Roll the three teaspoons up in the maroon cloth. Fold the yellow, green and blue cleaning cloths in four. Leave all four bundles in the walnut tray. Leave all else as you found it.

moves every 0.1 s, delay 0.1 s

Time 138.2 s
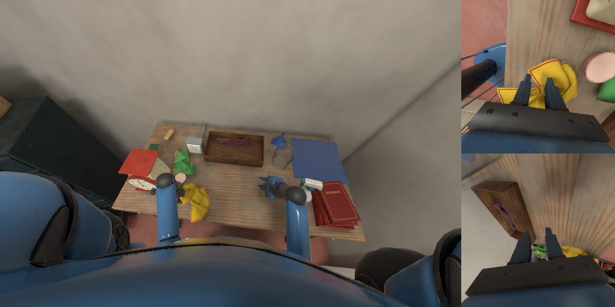C557 R531681325463574556490557419030e547650214 L425708311500600500507500600030e445652234

hold
R500500500 L500501500
L500504500
L501508500
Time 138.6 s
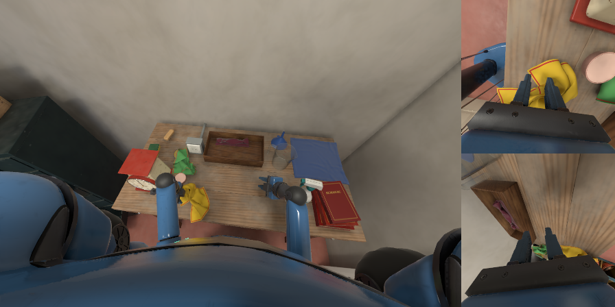C557 R531681325463574556490557418030e547650214 L425708311500600500507500600030e445652234

L501511499
L500512499
L500512499500501500500
L501512499
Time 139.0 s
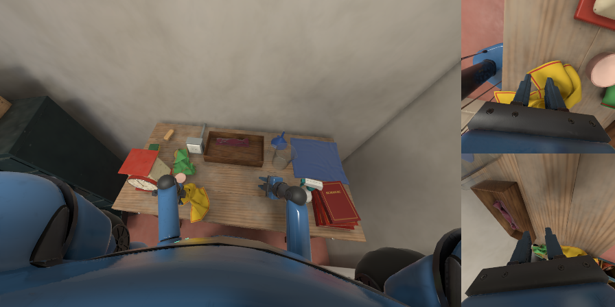C557 R531681325463574556490557418030e547650214 L426712311500600499507501600030e445652234

L501512499
L500508500
L500505500
hold
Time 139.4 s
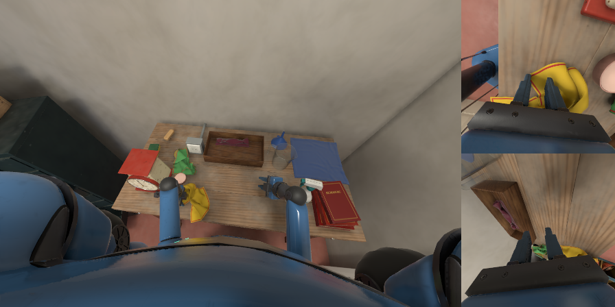C557 R531681325463574556490557418030e547650214 L426718311500600499508501600030e445652234

hold
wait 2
L500501500
L500502500
hold
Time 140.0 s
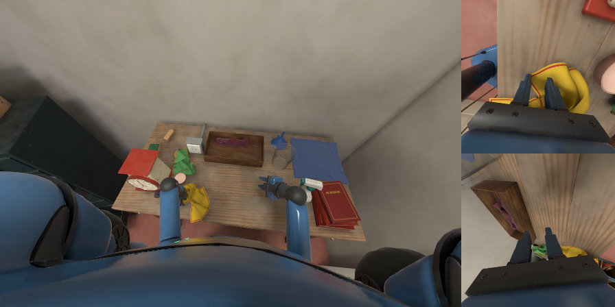C557 R531681325463574556490557418030e547650214 L426718311500600500508500600030e445652234

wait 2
L500501500500500500497
hold
L500501500
L500502500
L500502499500500500497
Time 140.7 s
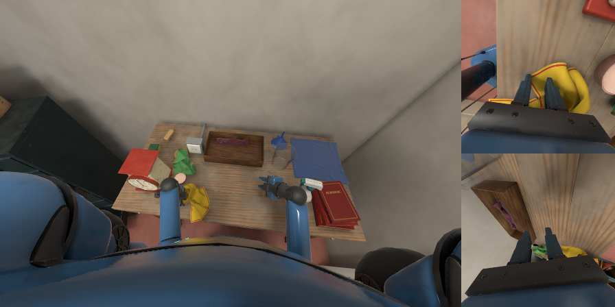C557 R531681326463574556490557418030e547650214 L426719311500600500508500600027e445652234

hold
L500502499500500500497
hold
L500502499500500500497
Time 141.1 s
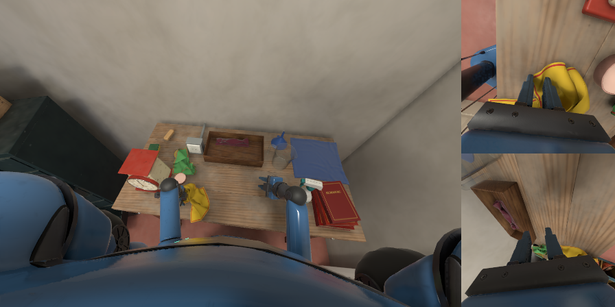C557 R531681325463574556490557418030e547650214 L426719311500600500508500600021e445652233

hold
L500502500500500500497
hold
L500502500499500500497
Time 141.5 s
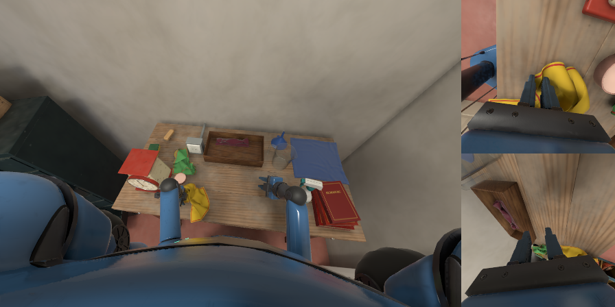C557 R531681326463574556490557418030e547650214 L426719311500600500508500600015e445652233

hold
L500502500500501500497
hold
L500502499500500500497
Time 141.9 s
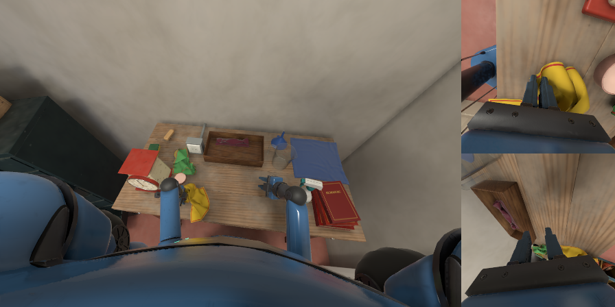C557 R531681326463574556490557418030e547650214 L426719311500600500508500600010e445652233

hold
L500502500500500500497
hold
hold
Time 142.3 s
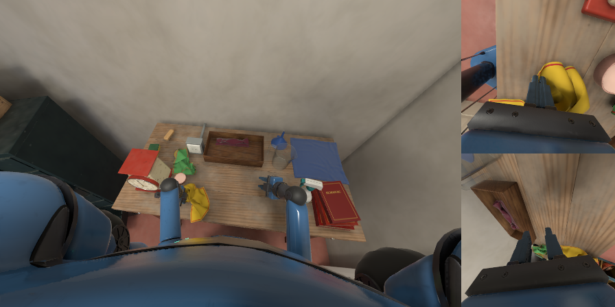C557 R531681326463574556490557418030e547650214 L426719311500600500508500600002e445652233

hold
hold
L500502499500500500507
hold
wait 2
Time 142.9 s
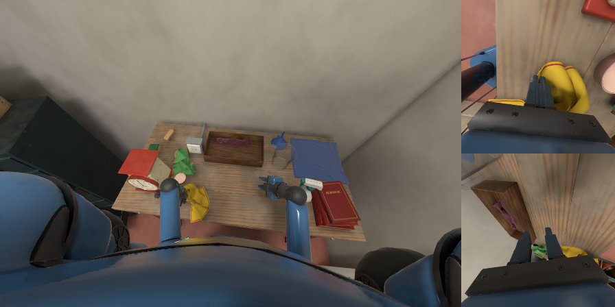C557 R531681326463574556490557418030e547650214 L426719311499600501508499600002e445652233

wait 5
L500498500500500500490
L501496500
L501491500501500499500
L502486500
L503484500502500499500
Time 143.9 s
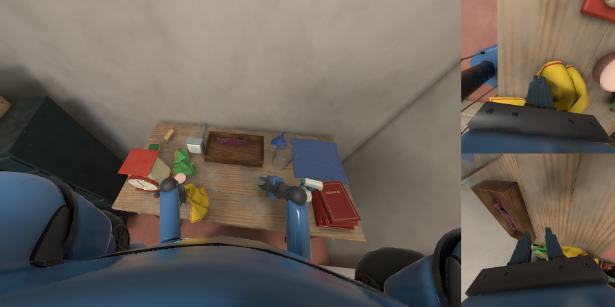C557 R531681325463574556490557418030e547650214 L426716310500600501508499600002e445651232

L504485500503500499500
L504485501503500500500
L505485502503500500500
L505485502503500499500
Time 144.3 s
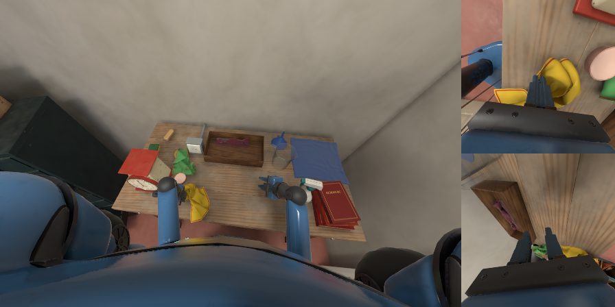C557 R531681326463574556490557418030e547650214 L428709311501600506508494600002e445651230

L505485501504500499500
L506485501504500500500
L506486502503500500500
L504489502503500499500
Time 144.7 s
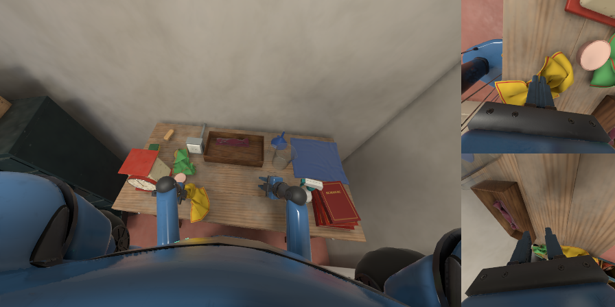C557 R531681325463574556490557418030e547650214 L430703311501599510508489599002e446650227

L502493501
hold
hold
L500500500
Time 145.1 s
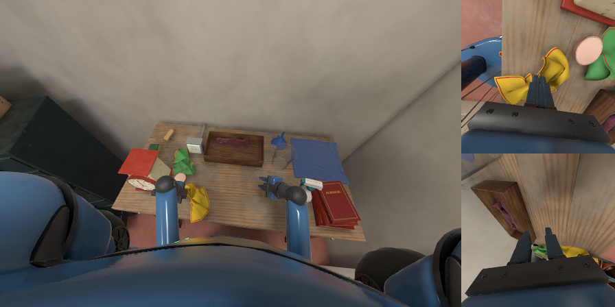C557 R531681325463574556490557418030e547650214 L431699312502599513508487599002e446650226

hold
L501499500
L502496502502500500500
L505491504503500500500
L510483508505500500500
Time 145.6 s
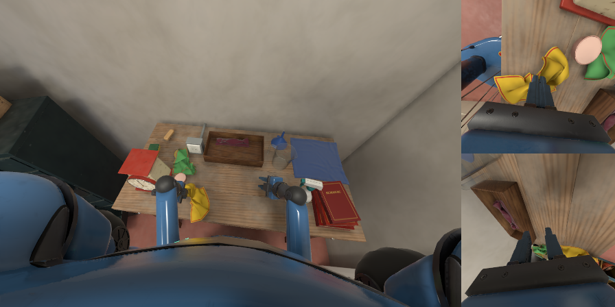C557 R531681325463574556490557418030e547650214 L432698313502599515508485599002e445650226

L513476512508500499500
L515473513509500499500
L515473513509500499500
L515473513509500499500
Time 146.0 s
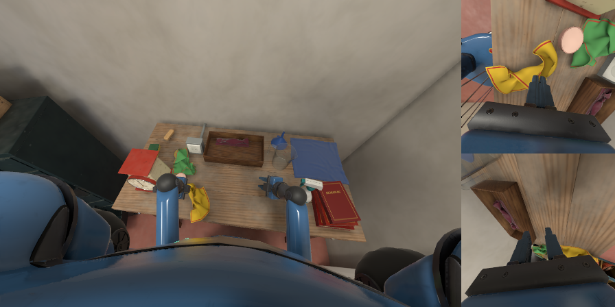C557 R531681325463574556490557418030e547650214 L438687318502597526508474596002e443650225

L516473514508501499500
L516473514508501499500
L517474514508500499500
L518475515508501499500
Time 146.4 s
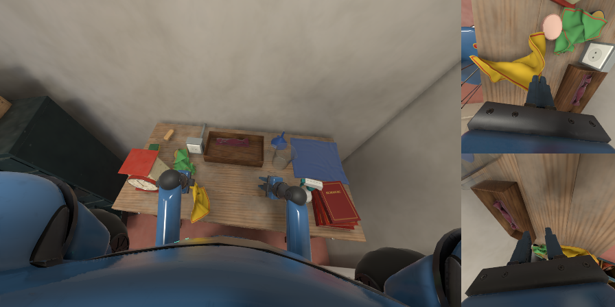C557 R531681325463574556490557418030e547650214 L445675324504592538508462592002e441651228

L518475516508501499500
L518476516508501499500
L518476516508501499500
L518476515508501499500
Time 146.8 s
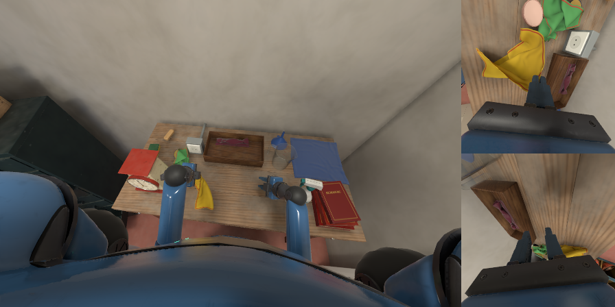C557 R531681325463574556490557418030e547650214 L452666330505588548508452587002e439651232

L519475515508501499500
L518475515507501500500
L518475515507501500500
L518475515508501499500
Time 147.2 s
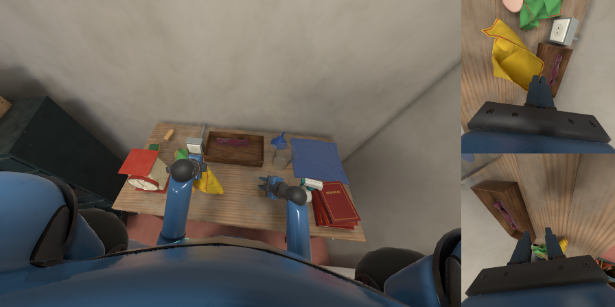C557 R531681325463574556490557418030e547650214 L460655337506582557509442581002e439652240

L518474515507500499500
L518474514507500499500
L518474514507500499500
L517474514507500499500
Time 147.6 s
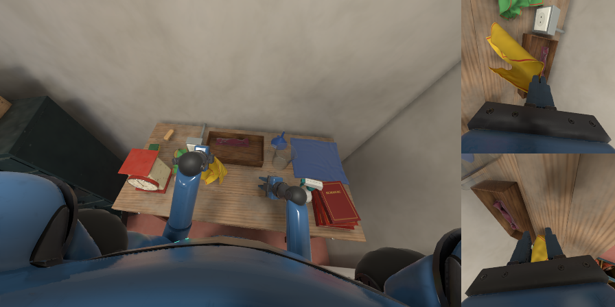C557 R531681325463574556490557418030e547650214 L469642344507574567509433574002e443653252

L517476513506500499500
L513482509504501499500
L507488506503500500500
L503495503502500500500
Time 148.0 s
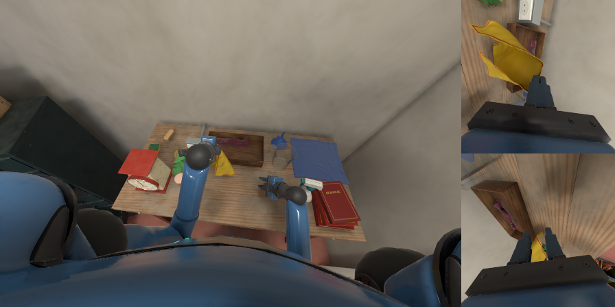C557 R531681325463574556490557418030e547650214 L475633349508569572508428569002e447652258

hold
hold
hold
L500499500
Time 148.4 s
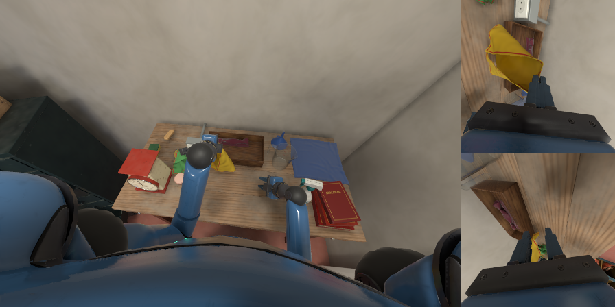C557 R531681325463574556490557418030e547650214 L476632350508568573508427567002e448652259

hold
hold
hold
hold
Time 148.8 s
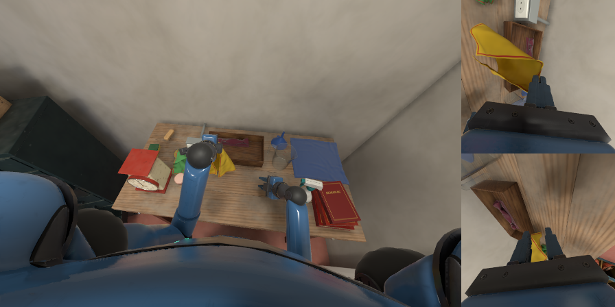C557 R531681325463574556490557418030e547650214 L476632350508568573508427567002e447652259

hold
hold
hold
hold
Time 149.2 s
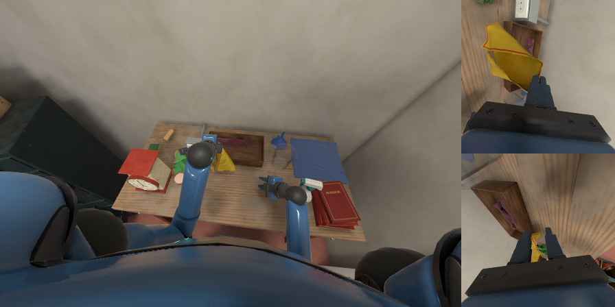C557 R531681325463574556490557418030e547650214 L476632350508568573508427567002e448652259

hold
hold
hold
hold
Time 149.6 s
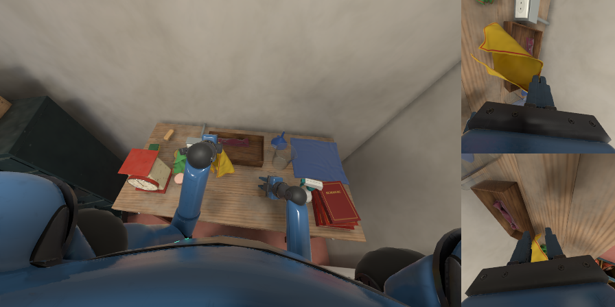C557 R531681325463574556490557418030e547650214 L476632350508568573508427567002e448652259

hold
hold
hold
hold
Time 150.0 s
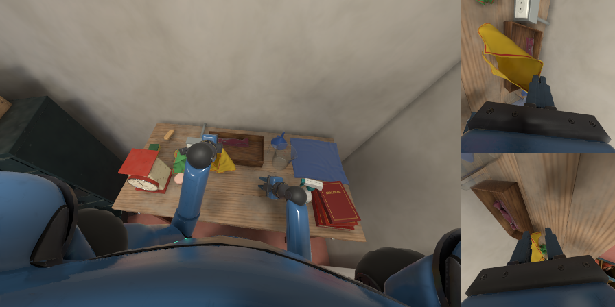C557 R531681325463574556490557418030e547650214 L476632350508568573508427567002e448652259

hold
hold
hold
hold
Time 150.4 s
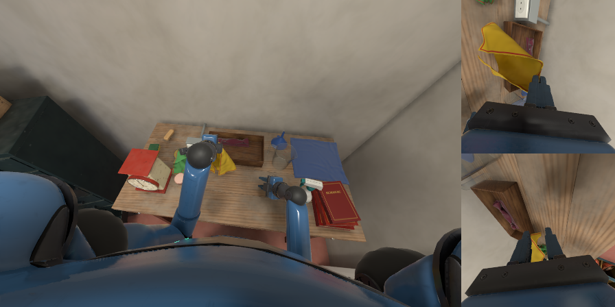C557 R531681325463574556490557418030e547650214 L476632350508568573508427567002e448652259

hold
hold
hold
hold
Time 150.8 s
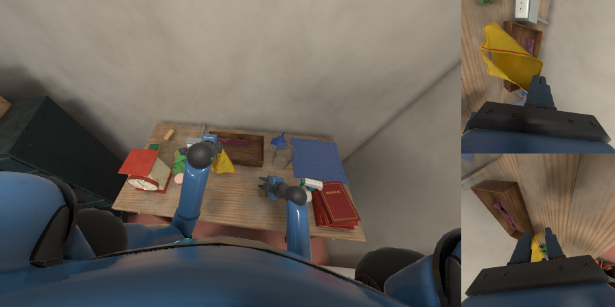C557 R531681325463574556490557418030e547650214 L476632350508568573508427567002e448652259

hold
hold
hold
hold
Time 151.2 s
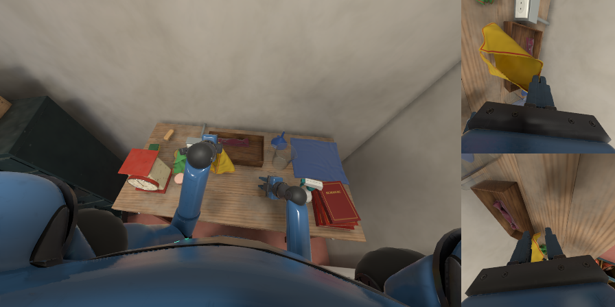C557 R531681325463574556490557418030e547650214 L476632350508568573508427567002e448652259

hold
hold
hold
hold
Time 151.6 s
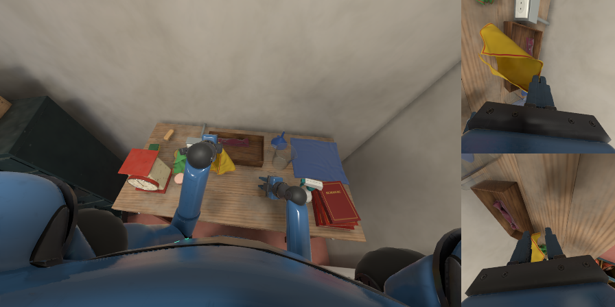C557 R531681325463574556490557418030e547650214 L476632350508568573508427567002e448652259

hold
hold
hold
hold
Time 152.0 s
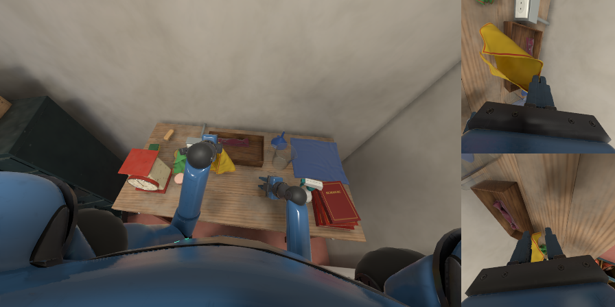C557 R531681325463574556490557418030e547650214 L476632350508568573508427567002e448652259

hold
hold
hold
hold
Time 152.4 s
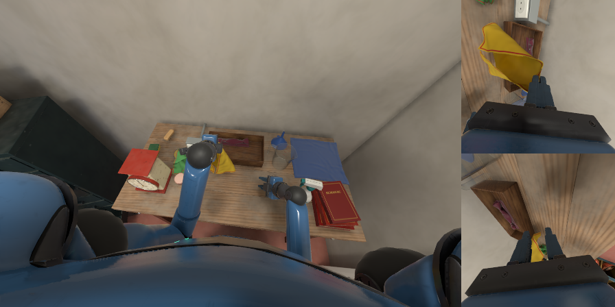C557 R531681325463574556490557418030e547650214 L476632350508568573508427567002e448652259

hold
hold
hold
hold
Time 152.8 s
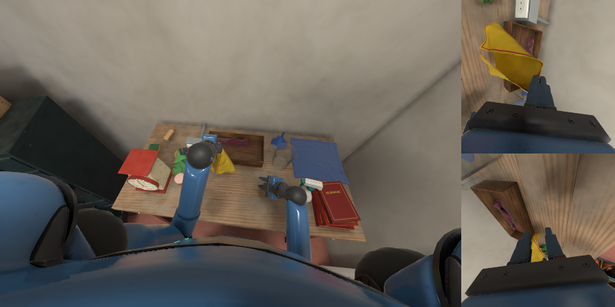C557 R531681325463574556490557418030e547650214 L476632350508568573508427567002e448652259

hold
hold
hold
hold
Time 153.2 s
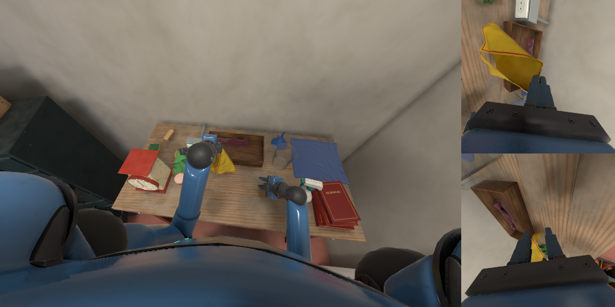C557 R531681325463574556490557418030e547650214 L476632350508568573508427567002e448652259

hold
hold
hold
hold
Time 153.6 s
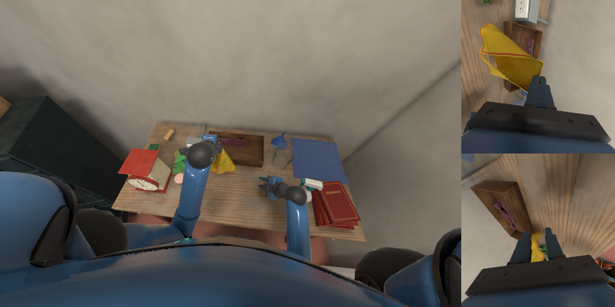C557 R531681325463574556490557418030e547650214 L476632350508568573508427567002e448652259

hold
L500500499500498498500
L500500499499496496500
L500499499499494493500
L500499500499491491500
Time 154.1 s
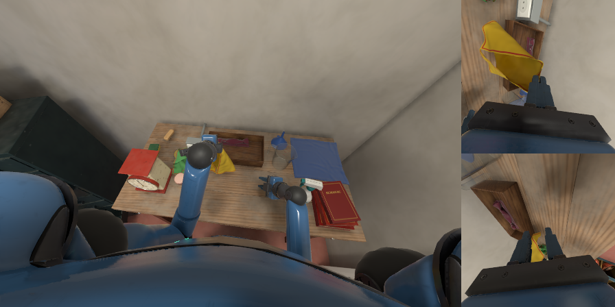C557 R531681325463574556490557418030e547650214 L476632349508568573500427568002e448652259

L499499499498489490500
L499499499498489489500
L500499499499490489500
L500499499499490489500
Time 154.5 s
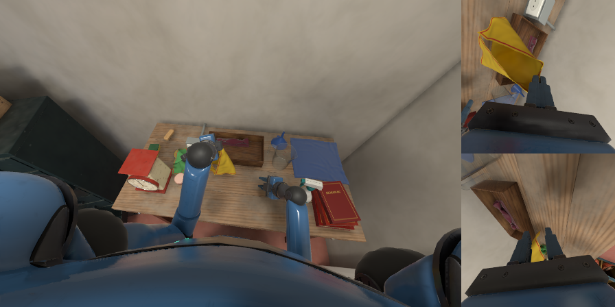C557 R531681325463574556490557418030e547650214 L476632349508569572477431568002e448652260

L500499499498489489500
L500499499498489489500
L500499499499490489500
L500499499499490489500
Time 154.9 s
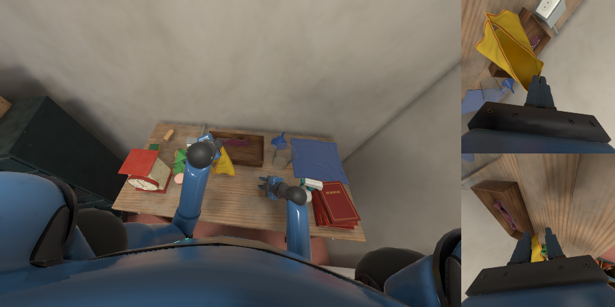C557 R531681325463574556490557418030e547650214 L476631349508569572457437565002e448652260

L499499499498490489500
L499499499498490489500
L500499499498489489500
L500499499498489489500
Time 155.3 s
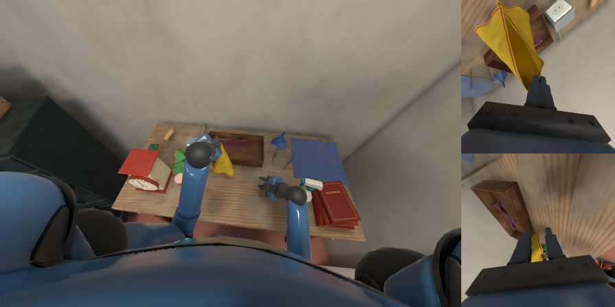C557 R531681325463574556490557418030e547650214 L476631348508570571435450556002e448651261

L500499500498490489500
L500500500499490489500
L500500499499489490500
L500499499498489490500
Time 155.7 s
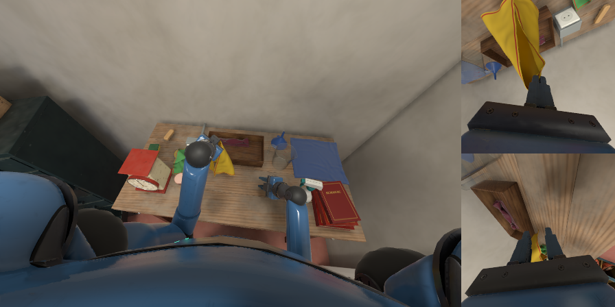C557 R531681325463574556490557418030e547650214 L476631348508570571419463545002e448651261

L500499499498489489500
L500499499499489489500
L500499499499489489500
L500499499498490489500
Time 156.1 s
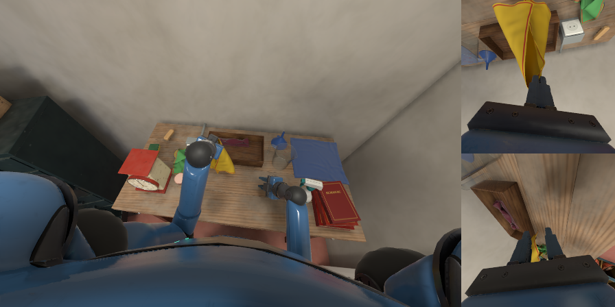C557 R531681325463574556490557418030e547650214 L476631348508570571407479531002e448651261

L500499499498490490500
L499499499499489490500
L500500499499489489500
L500500499498490489500
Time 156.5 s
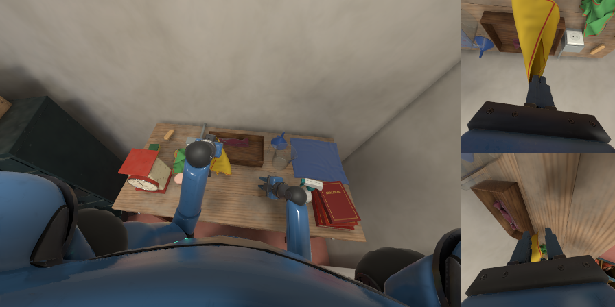C557 R531681325463574556490557418030e547650214 L476630347508570571402493518002e449651261

L500499499498490489500
L500499500499490490500
L500499500499492493500
L500499499499495495500
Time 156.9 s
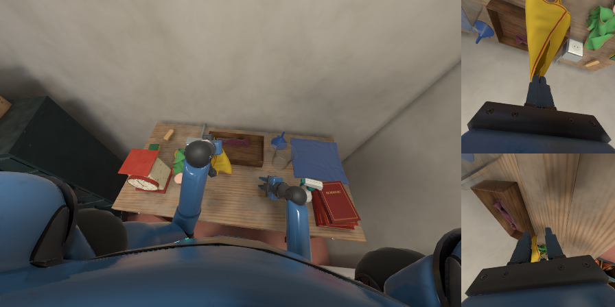C557 R531681325463574556490557418030e547650214 L476630347508571570400509502002e449651262

hold
hold
hold
hold
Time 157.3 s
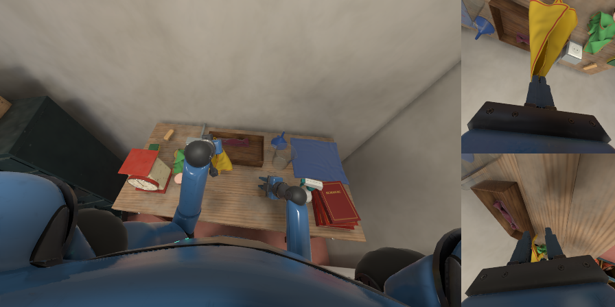C557 R531681325463574556490557418030e547650214 L476630347508571570401512499002e449651262

hold
hold
hold
hold
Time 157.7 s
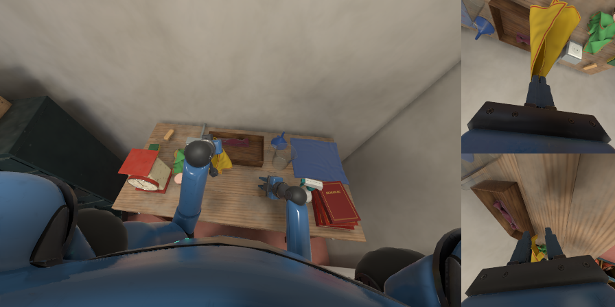C557 R531681325463574556490557418030e547650214 L476630347508571570401512500002e449651262

hold
hold
hold
hold
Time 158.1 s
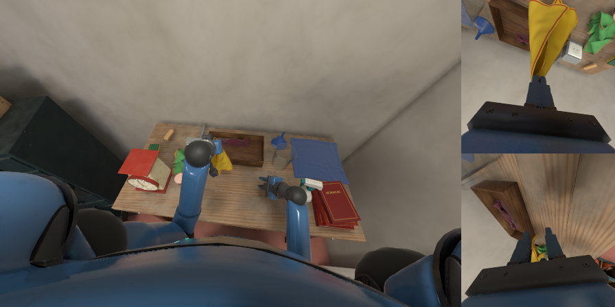C557 R531681325463574556490557418030e547650214 L476630347508571570401512500002e449651262

hold
hold
hold
hold
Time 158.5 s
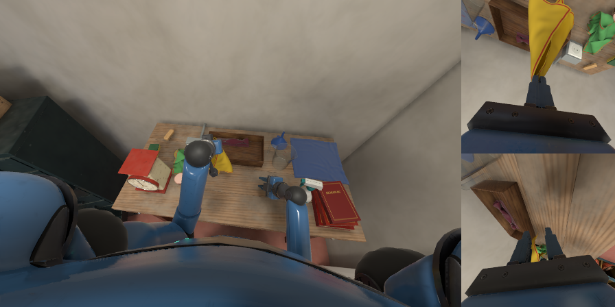C557 R531681325463574556490557418030e547650214 L476630347508571570401512500002e449651262

hold
hold
hold
hold
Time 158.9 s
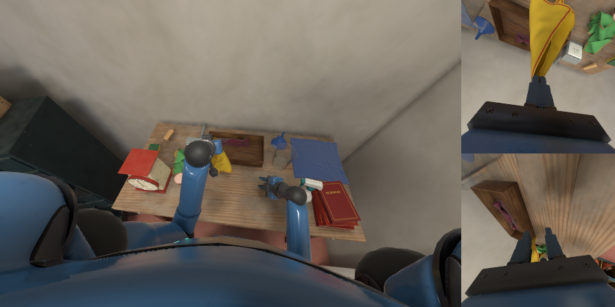C557 R531681325463574556490557418030e547650214 L476630347508571570401512500002e449651262

hold
hold
hold
hold
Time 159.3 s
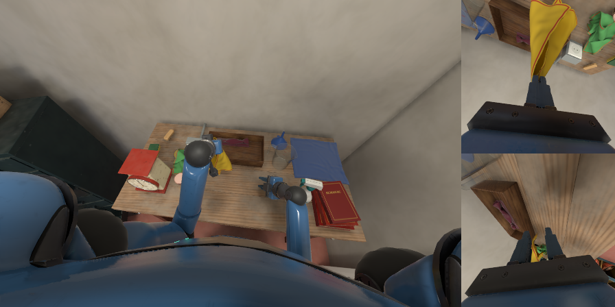C557 R531681325463574556490557418030e547650214 L476630347508571570401512500002e449651262

hold
hold
hold
hold
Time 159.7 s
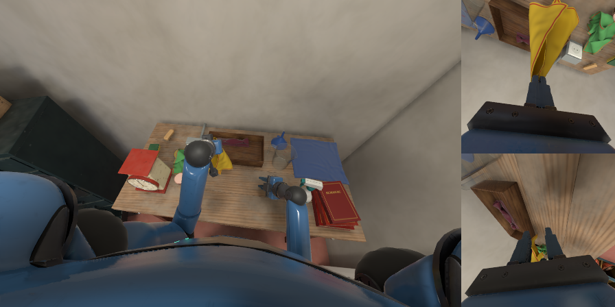C557 R531681325463574556490557418030e547650214 L476630347508571570401512500002e449651262

hold
hold
hold
hold
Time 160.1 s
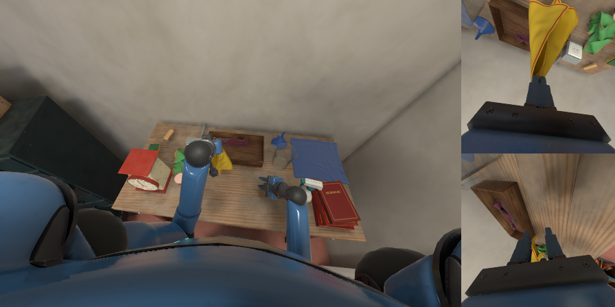C557 R531681325463574556490557418030e547650214 L476630347508571570401512500002e449651262

hold
hold
hold
hold
